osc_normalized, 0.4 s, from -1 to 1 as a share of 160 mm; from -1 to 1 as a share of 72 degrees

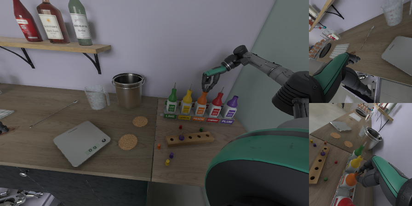R 393 -625 212, -6 10 -99, 76 65 2, 0, tips 15 38 124, 16 57 125, 6 45 62, -10 43 56, -22 42 51. L 572 207 153, 0 0 -100, -100 0 0, 96, tips 15 12 123, 21 -106 124, 4 -106 125, -13 -107 122, -28 -104 102. Base. Head -36 29. Camera 121 -53 474, 66 -51 -56, -58 -81 6

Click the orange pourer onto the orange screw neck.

[-0.001, 0.002, 0.008, 0.000, 0.000, 0.002, 0.89, -0.005, -0.075, 0.014, -0.008, 0.070, 0.013, 0.000, 0.000, 0.007, 0.000, 0.000, 0.000, 0.000, 0.000, 0.000, 0.000, 0.000, 0.000, 0.000, 0.000, 0.000, -1.00, 0.000, 0.000, 0.000, 0.000, 0.000, 0.000, 0.000, 0.000, 0.000, 0.000, 0.000, 0.000, 0.000, 0.000, 0.000, 0.000, 0.000, 0.000, 0.000, 0.000]
